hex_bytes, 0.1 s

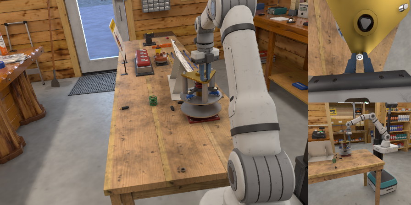R 186 404 1010, 0 100 0, 95 0 32, 16. Base. Camera 638, -4 45 89, 100 9 0

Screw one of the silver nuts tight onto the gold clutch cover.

800800800800800800FF8800800800
